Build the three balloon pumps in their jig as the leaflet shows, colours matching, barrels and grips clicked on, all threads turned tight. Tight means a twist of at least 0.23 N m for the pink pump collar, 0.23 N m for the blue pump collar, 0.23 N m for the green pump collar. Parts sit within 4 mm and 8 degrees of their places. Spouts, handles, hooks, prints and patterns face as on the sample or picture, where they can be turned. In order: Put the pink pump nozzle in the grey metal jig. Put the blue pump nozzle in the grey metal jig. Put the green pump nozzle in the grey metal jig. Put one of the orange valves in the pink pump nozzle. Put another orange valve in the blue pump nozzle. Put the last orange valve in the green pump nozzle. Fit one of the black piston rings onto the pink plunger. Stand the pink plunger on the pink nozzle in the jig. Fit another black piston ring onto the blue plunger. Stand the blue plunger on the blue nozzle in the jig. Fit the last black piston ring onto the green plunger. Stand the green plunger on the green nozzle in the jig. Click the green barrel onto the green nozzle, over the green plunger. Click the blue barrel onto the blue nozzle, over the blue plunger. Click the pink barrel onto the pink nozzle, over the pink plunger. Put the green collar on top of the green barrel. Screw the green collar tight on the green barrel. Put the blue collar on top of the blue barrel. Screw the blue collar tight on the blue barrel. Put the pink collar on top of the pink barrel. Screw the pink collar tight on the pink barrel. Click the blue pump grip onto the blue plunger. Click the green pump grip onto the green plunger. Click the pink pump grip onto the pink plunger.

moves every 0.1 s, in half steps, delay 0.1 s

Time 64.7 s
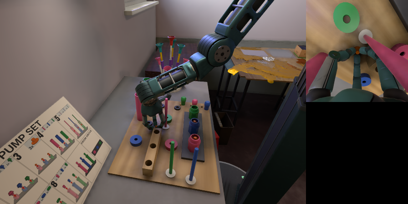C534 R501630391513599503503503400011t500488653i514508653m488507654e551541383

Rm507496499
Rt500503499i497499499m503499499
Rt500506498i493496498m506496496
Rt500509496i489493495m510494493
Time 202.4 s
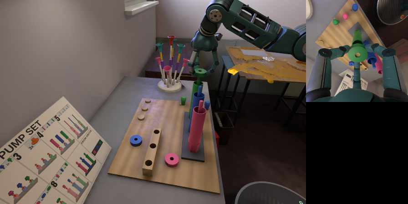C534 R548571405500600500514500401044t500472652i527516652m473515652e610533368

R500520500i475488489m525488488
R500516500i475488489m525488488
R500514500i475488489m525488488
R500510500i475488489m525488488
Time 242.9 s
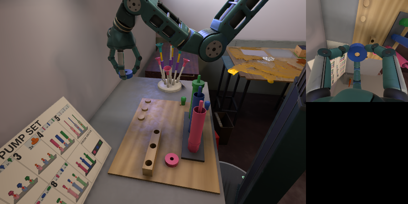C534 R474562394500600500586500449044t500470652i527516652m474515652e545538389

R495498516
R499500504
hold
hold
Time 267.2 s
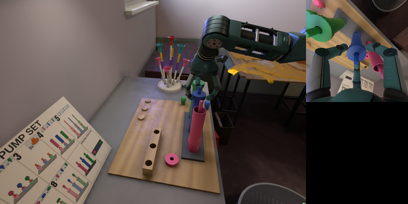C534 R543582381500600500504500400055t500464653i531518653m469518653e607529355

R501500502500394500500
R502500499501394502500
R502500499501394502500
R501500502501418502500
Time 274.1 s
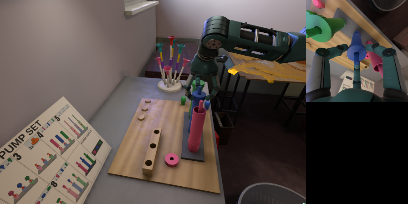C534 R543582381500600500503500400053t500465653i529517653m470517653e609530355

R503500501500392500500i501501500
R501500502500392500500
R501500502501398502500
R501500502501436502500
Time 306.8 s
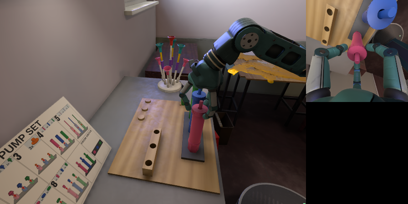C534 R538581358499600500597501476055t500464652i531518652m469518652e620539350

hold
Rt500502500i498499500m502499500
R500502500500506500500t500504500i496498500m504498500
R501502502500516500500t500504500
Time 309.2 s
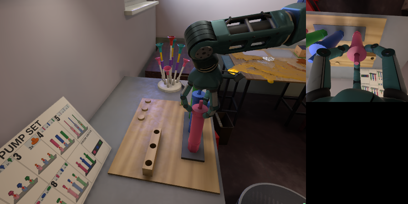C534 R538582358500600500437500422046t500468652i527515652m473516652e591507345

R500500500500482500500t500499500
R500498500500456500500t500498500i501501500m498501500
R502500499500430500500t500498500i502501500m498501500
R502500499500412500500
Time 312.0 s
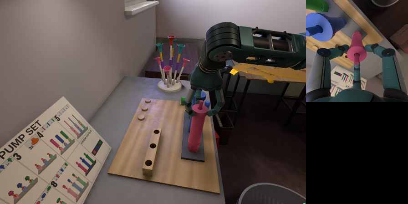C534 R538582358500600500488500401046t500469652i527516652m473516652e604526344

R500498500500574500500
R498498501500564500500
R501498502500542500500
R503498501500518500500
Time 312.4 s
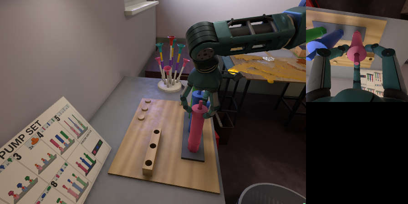C534 R538582358500600500439500421046t500468652i527516652m473516652e592509345

hold
hold
R500500500500496500500t500507498i491495497m509495497
R500500500500492500500t500503499i496498499m504498499
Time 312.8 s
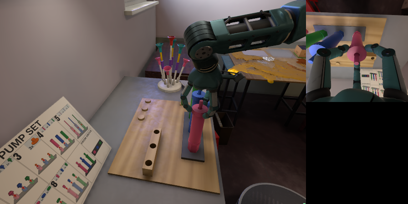C534 R538582358500600500436500423046t500468652i527516652m473516652e591506345

R500500500500490500500t500499500i501500500m499500500
R502500499500482500500t500499500
R500498500500456500500t500498500i502501500m499501500
R502500499500430500500t500498500i502501500m498501500
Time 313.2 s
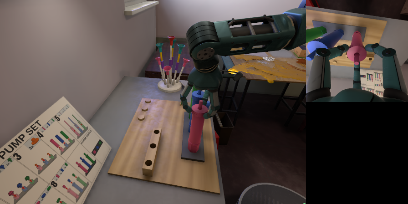C534 R538582358500600500446500416049t500467652i528516652m472516653e593510345

R502500499500412500500t500498500i502501500
R502500499500402500500
R500500500500398500500m498501500
R501500502501396502500t500499500
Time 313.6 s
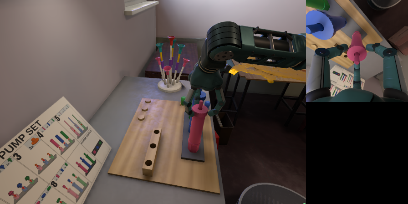C534 R538582358500600500511500401053t500465652i530517652m470517653e604526344

R503500501501396502500
R503500501500396500500i501500500
R500500500500396500500
R501500502500398500500
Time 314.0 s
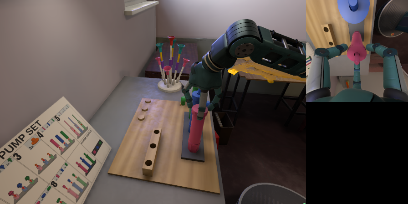C534 R538582358500600500583500445055t500464652i531518653m469518653e617538347

R501500502501424502500
R499500503501466502500
R500500500500492500500
hold
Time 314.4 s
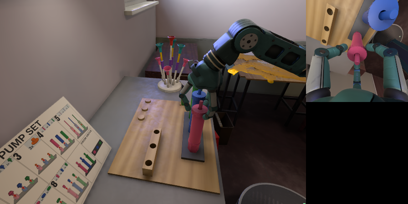C534 R538582358500600500597501477055t500464652i531518653m469518653e620539350

hold
hold
R501502502500506500500t500503500i497498500m504498500
R501502502500518500500t500505500i496497500m505497500
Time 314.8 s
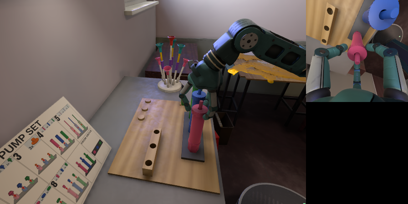C534 R538582358500600500597500475055t500464652i531518653m469518653e620539350

R502502499499552498500t500505500
R501500497499586498500t500505500i496497500m505497500
R499500498500602500500t500501500i499499500m502499499
R498500501503606501500t500504498i495497498m506496497
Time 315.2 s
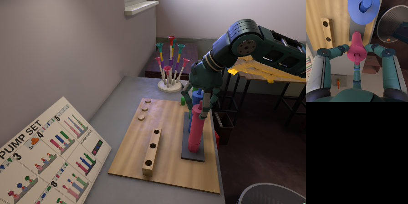C534 R539582358500600500576499435048t500468653i528516653m472516653e618538347

R498500501502604499500t500508497i491495496m511494495
R497500499500604500500t500510496i488493495m513493495
R498500501500606500500t500509497i489494496
R500498500500602500500
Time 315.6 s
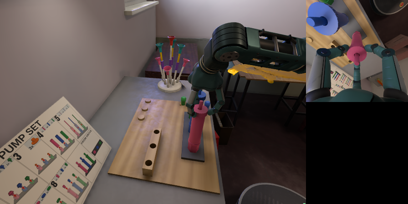C534 R538582358500600500508500400046t500468652i526515652m473516652e607529344

R500498500500588500500
R498498501500570500500
R499498503500562500500
R501498502500546500500
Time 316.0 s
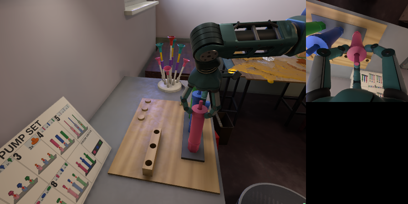C534 R538582358500600500449500414046t500468652i526515652m473516652e595514344

R502498499500522500500
R502498499
hold
hold
hold
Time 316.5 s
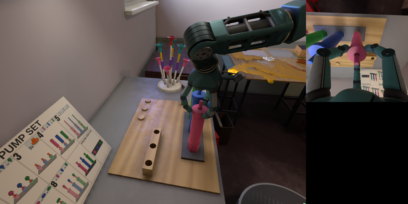C534 R538582358500600500436500423046t500468652i526515652m473516652e590505345

hold
R500496500
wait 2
Ri490494497m511493497
R500498500500496500500t500504499i495497499m505497499
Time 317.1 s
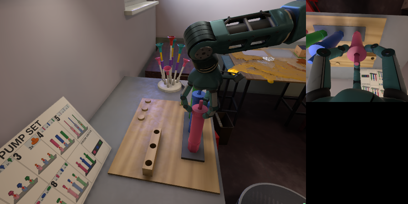C534 R538582358500600500436500423046t500468652i526515652m473516652e591506345

R500498500500494500500t500499500i501500500m500500499
R500500500500490500500m499500500
R500500500500482500500t500498500i501501500m499501500
R500500500501456502500t500498500i502501500m498501500
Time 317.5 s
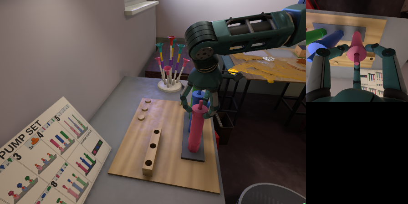C534 R538582358500600500441500419049t500467652i528516652m472516653e592508345

R502500499500430500500t500497500i502501500m498501500
R504500499500412500500
R502500499500402500500t500499500
R503500501502398499500i502501500m498501500
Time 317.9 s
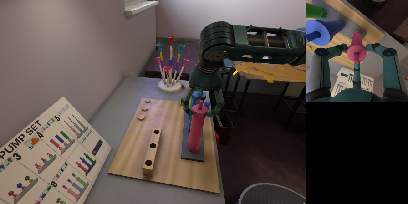C534 R538582358500600499492500400054t500464652i530517652m470517653e601522344

R501500502502396499500
R500500500500396500500
R500500500498398501500
R501500502500396500500
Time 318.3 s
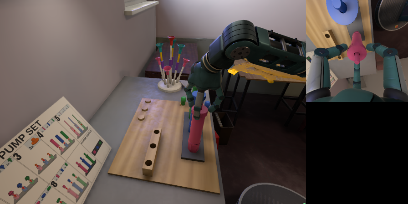C534 R538582357501600500564500423056t500464652i531518653m468518653e613534345

R501500502500396500500
R501500502501424502500
R501500502501466502500
hold
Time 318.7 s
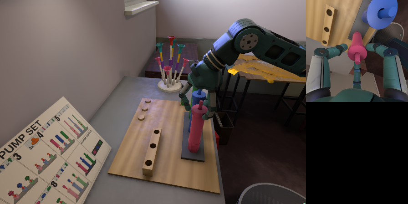C534 R538582358500600501597501475056t500464652i531518653m468518653e619539349

R500500500
hold
hold
R500500500500506500500t500503500i497498500m504498500
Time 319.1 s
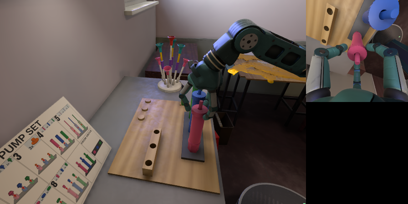C534 R538582358500600501597500477056t500464652i531518653m468518653e620539350

R500500500500518500500t500505500i496497500m505497500
R502502499500554500500
R502502499500590500500t500505500i496497500m505497500
R499500498500608500500t500501500i499499500m502499500
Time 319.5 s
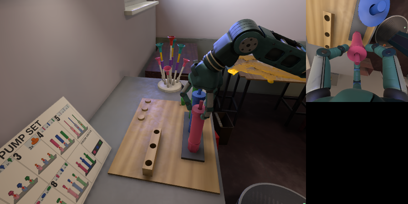C534 R539582358500600500587500450049t500467652i528516653m472516653e619539348

R497500499500610500500t500504499i495497498m506496498
R498500501500610500500t500507497i490494496m510494496
R498500501500612500500t500509497i488493496m512493495
R498500501500612500500i489494496
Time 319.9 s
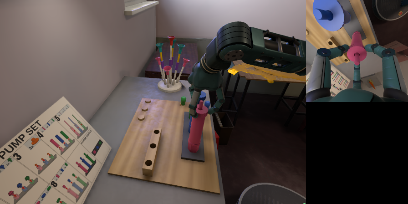C534 R539582358500600500512500401046t500469652i527516652m473516652e606528344

R498498501500602500500
R501498502502564499500
R501498502502524499500
hold
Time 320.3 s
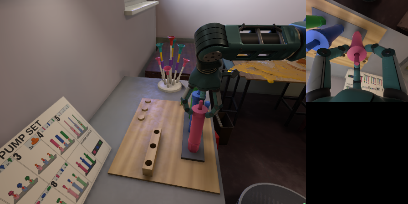C534 R538582358500600501464501407046t500469652i527516652m473516652e598518344

hold
R500498500500498500500t500506498i492495497m508495497
R500498500500494500500t500502499i497498499m503498499
R500498500501490502500t500499500i501500500m499500500
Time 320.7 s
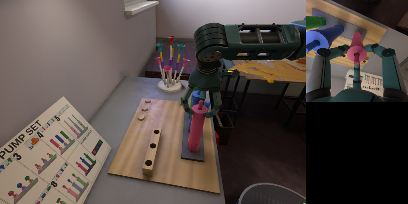C534 R538582358500600500465501406046t500469652i527516652m473516652e597517344

R500498500500482500500t500499500i501501500m499501500
R500498500500448500500t500498500i502501500m498501500
R500498500500412500500t500498500i502501500m498501500
R504500499500394500500t500498500
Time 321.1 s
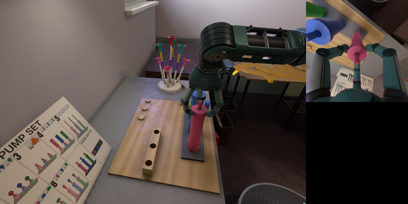C534 R538582358500600500493500400051t500466652i529517652m471517653e601522344

R504500499500390500500
R503502501500392500500m499501500
R501502502500392500500i501501500
R501500502500390500500
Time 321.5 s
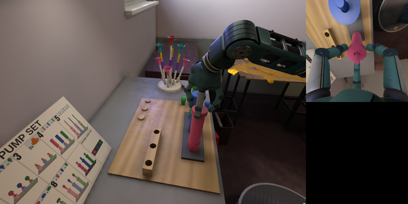C534 R538582358500600500567500426054t500465652i530517652m470518653e614535345

R501500502500398500500t500499500
R501500502501438502500
R501500502501478502500
R500500500500496500500
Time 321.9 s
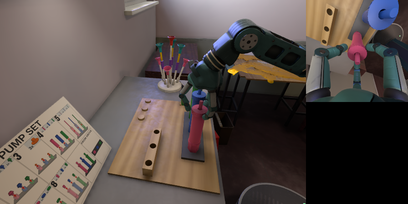C534 R538582358500600501597501476055t500464652i531518652m469518653e620539350

hold
hold
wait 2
R503502501
hold
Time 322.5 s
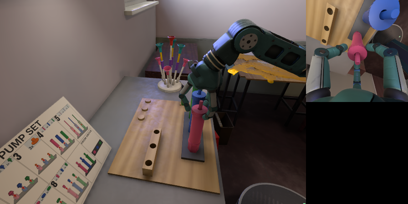C534 R538582358500600501597500477055t500464652i531518652m469518653e620539350

hold
hold
R500496500500504500500t500505500i496498500m505497500
R500494500500508500500
R499496498500516500500t500505500i496498500
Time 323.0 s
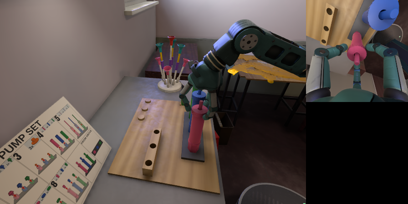C534 R539582358500600500597500475054t500465652i531518652m470517653e620539350

R500498500500522500500t500499500i496498500m501500500
R500502500500528500500t500507498i491495497m510494496
R500504500500536500500t500521492i475486488m526485487
R502504499500554500500t500533484i463478475m539478474
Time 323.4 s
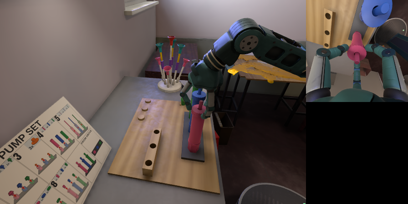C534 R538581358500600500592500461048t500467653i527516653m473516653e619539349

R502502499500570500500t500535481i460477472m540477471
R500500500500578500500m539477472
R498500501500574500500t500534482
R500500500500548500500
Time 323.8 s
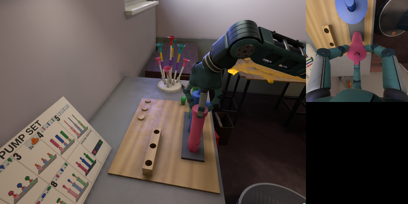C534 R539582358499600500564500423043t500469652i526515652m475514651e615536346

hold
hold
hold
R500508500499512498500
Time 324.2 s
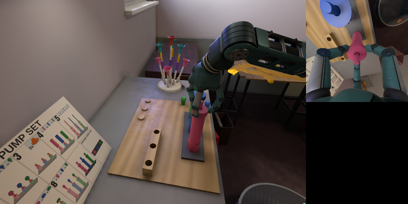C534 R539582358499600500546501411043t500469652i526515652m475514651e613534345

R499514498499524498500
R501522497499532498500
R502528499499538498500
R502532499499540498500
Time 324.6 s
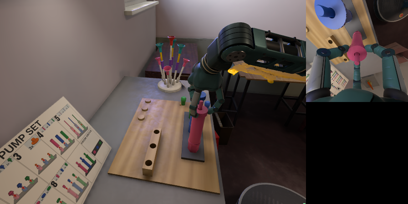C534 R538582358499600501533501406043t500469651i526515651m475514651e610531344

R502536499499540498500
R502538499499538496500
R502538499499536496500
R502538499497530497500
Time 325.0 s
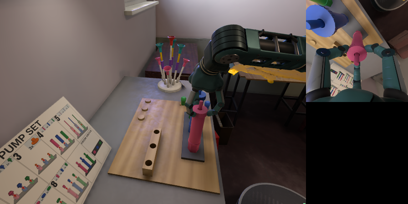C534 R538583358498600501506501400043t500469651i526515651m475514651e605526343

R502538499497522497500
hold
hold
R504522499t500526489i469482483m531482482
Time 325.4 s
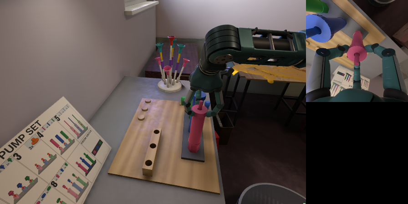C534 R538583358498600501492501400043t500469651i526515650m475514651e602523343

R504508499t500509497i488493496m512493496
R502508499t500499500i500500501m500500501
R502506499t500499500i501500500m499500500
R504492499t500499500i501500500m499501500
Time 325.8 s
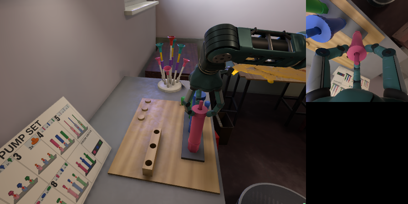C534 R538582358499600501491501400045t500468651i527516651m475515651e603524343

R502474499t500499500i501501500m499501500
R500448500t500498499i502501499m499501499
R501430502t500498500i502501500m498501500
R512438511i503502500m496503500
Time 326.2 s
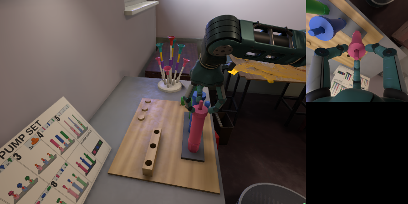C534 R538576357499600501491501400049t500466651i529517651m473516652e603524343

R526454523t500499501i503502501
R545476544499502498500t500499501m496502501
R558492564499500498500t500499501
R563502574500494500500t500499501
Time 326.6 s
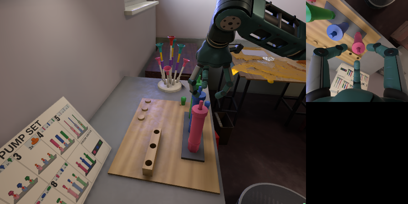C534 R544566363500600500490500400056t500464652i532518652m469518652e605527346

R562506577500486500500
R556508577499476498500
R549512577501470497500
R543516577502466499500
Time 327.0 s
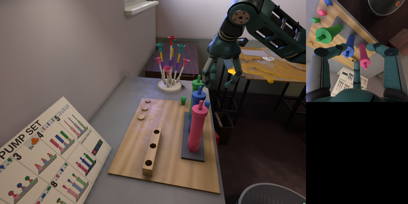C534 R558567382500600500504500400058t500463653i532519652m468519652e619538356

R539520578500464500500
R535526579500464500500
R531532578500464500500
R527540578503464501500
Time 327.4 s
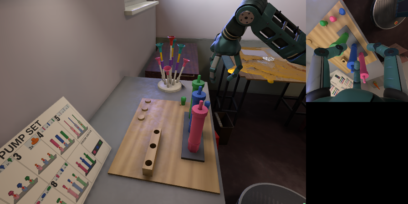C534 R565571397500600500527500404058t500463653i532519652m468519652e626542361

R524546574503466501500
R519552565500466500500
R512556559500468500500
R511564553501478502500
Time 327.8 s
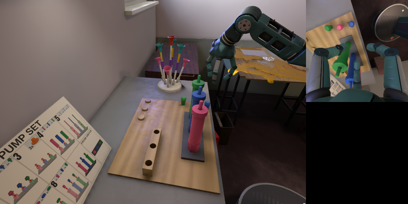C534 R570581413500600500551500414058t500463653i532519652m468519652e633544367

R509572548501488502500
R506584538
R503592530
R502592520
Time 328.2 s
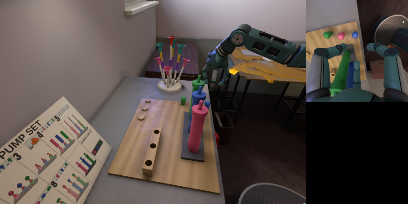C534 R571597423500600499561499421058t500463653i532519652m468519652e635544371

R500580513
R499558504
R500534500
R500516500
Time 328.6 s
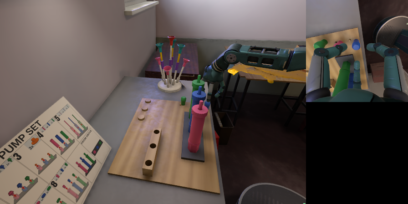C534 R571614426500600500561500420058t500463653i532519652m468519652e633542373

R500506500
hold
hold
R498514501t500503500i499499501m502499500
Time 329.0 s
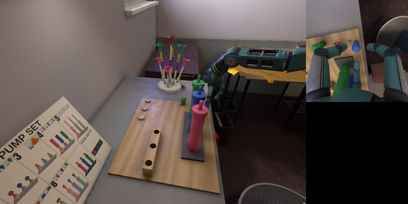C534 R571616427500600500560500420058t500463653i532519652m468519652e633542374

R498530501t500506500i497498501m504498500
R498534501i496498500
R498530501t500506500i495497500m504498500
R498522501t500506500i495497500m504498500
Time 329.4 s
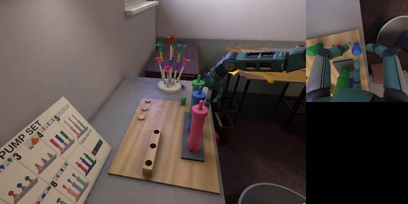C534 R571622427500600500561500420050t500468653i529517653m471517652e631541375

R500514500t500506500m504498500
Rt500506500i495497500m504498500
Rt500505500i495497500m504498500
Rt500505500i495497500m504498500
